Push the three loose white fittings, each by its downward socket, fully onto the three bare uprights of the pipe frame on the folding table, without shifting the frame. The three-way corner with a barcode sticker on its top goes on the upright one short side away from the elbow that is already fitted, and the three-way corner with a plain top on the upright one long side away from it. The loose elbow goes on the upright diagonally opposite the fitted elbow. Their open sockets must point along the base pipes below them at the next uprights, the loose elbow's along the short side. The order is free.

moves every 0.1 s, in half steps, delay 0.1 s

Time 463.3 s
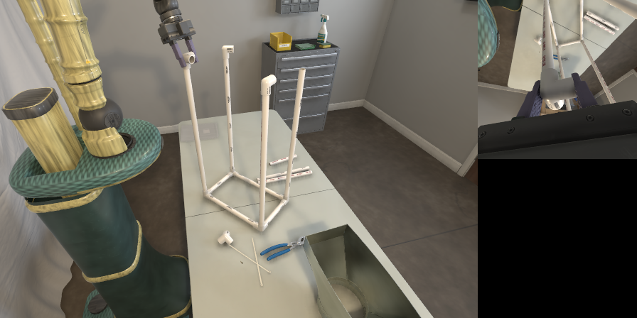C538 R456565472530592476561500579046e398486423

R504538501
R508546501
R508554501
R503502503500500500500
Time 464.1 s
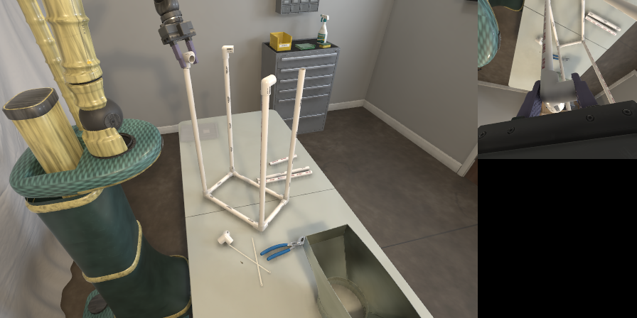C538 R456565473530592475562502579046e399486424

hold
R500500500
R499500496
R499502496
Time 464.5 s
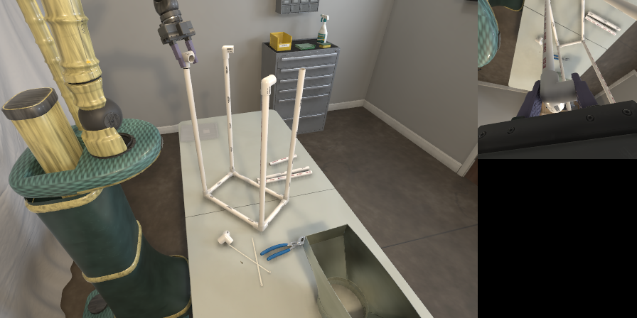C538 R456565472530592475561502579046e399486424

R500506500
R499508502
R500508500
R500510500
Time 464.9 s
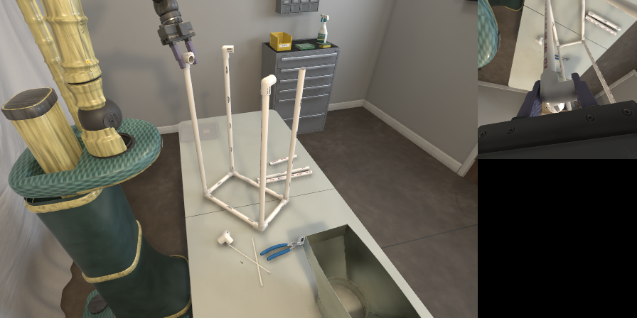C538 R456566472530592475561501579046e399486424

R500500500500500500500
hold
hold
hold
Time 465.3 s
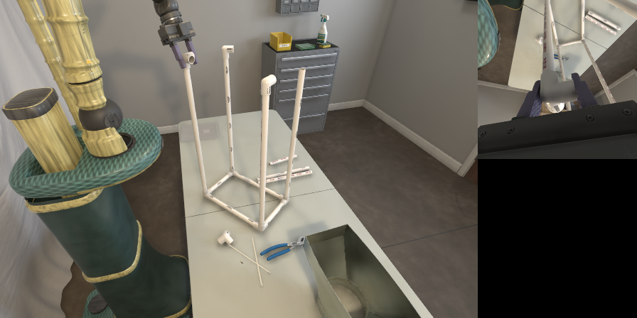C538 R456566472530592475561502579046e399486424

hold
hold
hold
hold
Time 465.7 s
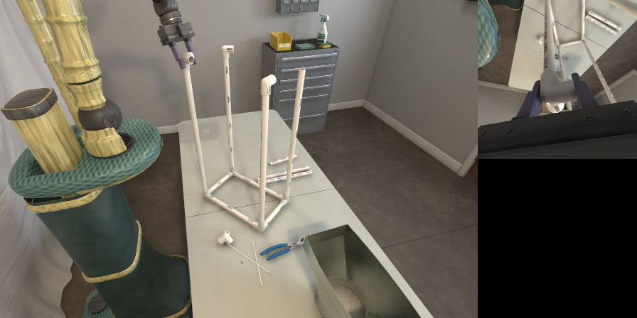C538 R456566472530592475562501579046e399486424

R499502502
R502506501
R500510500499500502500
R500508500
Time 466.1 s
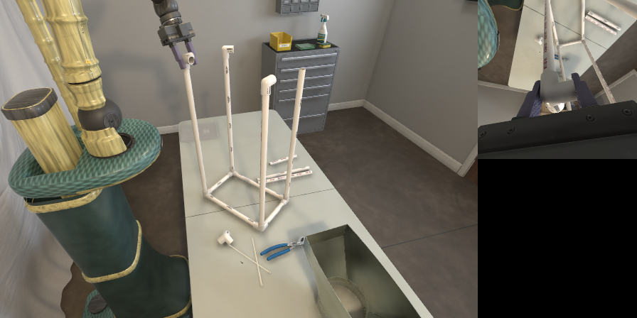C538 R456566472530592475561501579046e399486424

R500504500
hold
hold
hold
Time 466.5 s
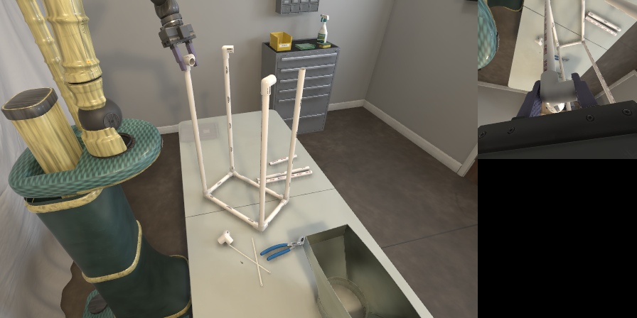C538 R456568472530592476561501579046e399486425

hold
hold
hold
hold
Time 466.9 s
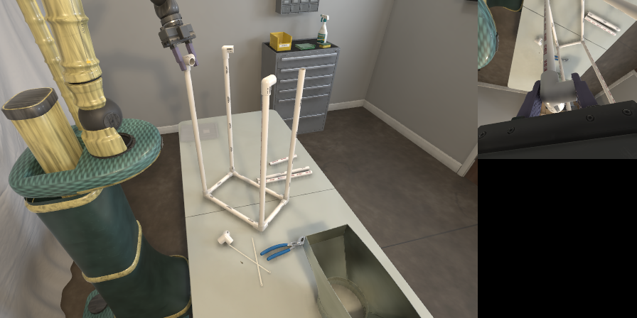C538 R456567472530592475561501579046e399486425

hold
hold
hold
hold
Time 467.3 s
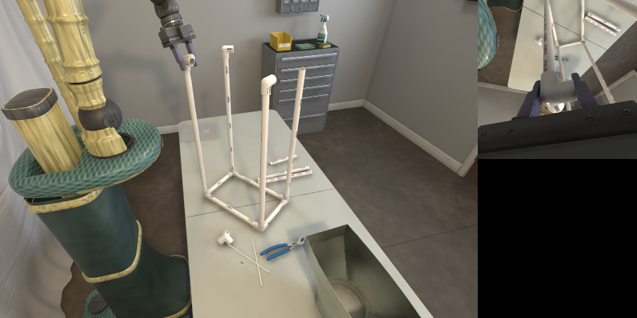C538 R456568472530592475561501579046e399486425

hold
R500506500
R499512497500500500500
R501518498
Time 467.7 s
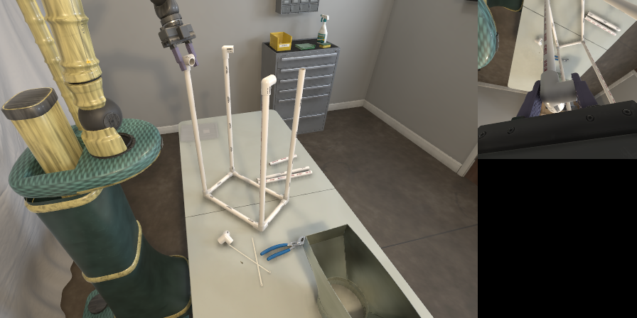C538 R456568472530592475561501579046e399486425

R502522501
R500526500
R500528500
R506530500
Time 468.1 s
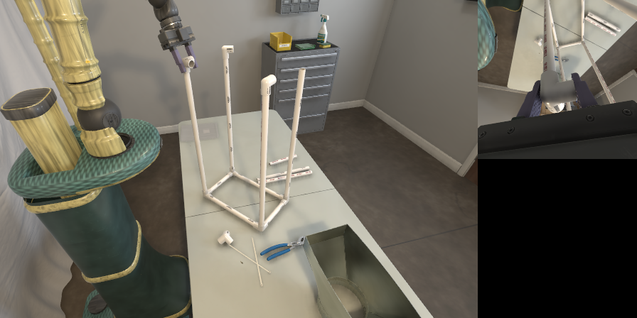C538 R455569472531592476561500579046e400486425

R506532500
R504534499
R506538500
R506538500
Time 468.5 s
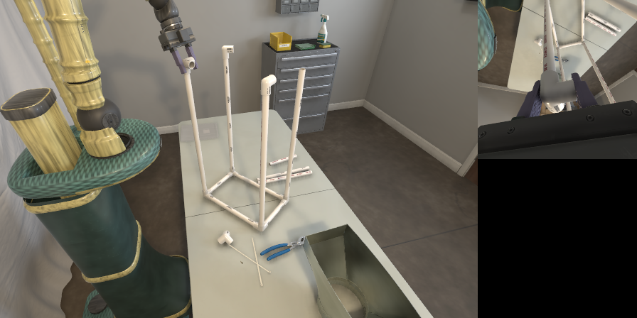C538 R456570472531592476561501579046e400486426

hold
hold
R504540501502500501500
R506540500
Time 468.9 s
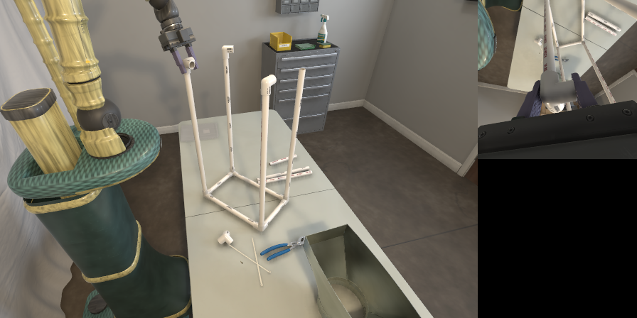C538 R456570472531592475561501579046e400486426

R506540500
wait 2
R504526499
R503516499
R502508501
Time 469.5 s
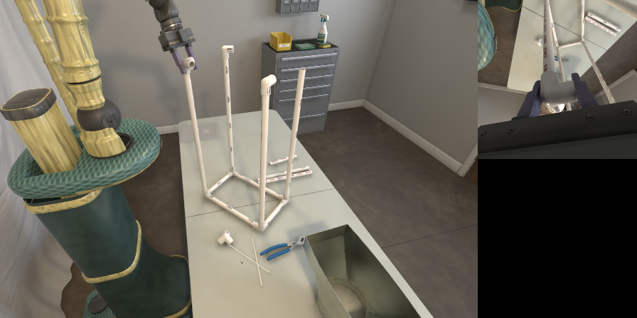C538 R456570472531592476561500579046e400486426

R500504500502500501520
R498502499
hold
R502500501
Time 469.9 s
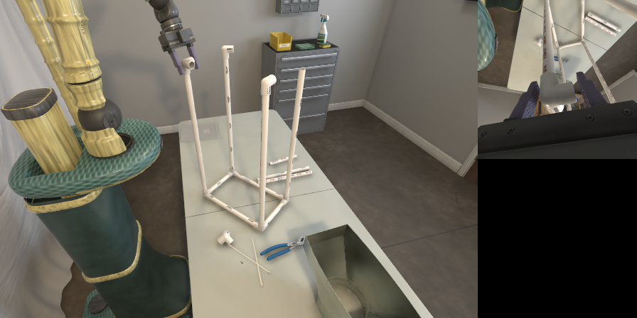C538 R455570472531592476562500579066e399486425

R502498501
R498478499
R497454497
R498444493
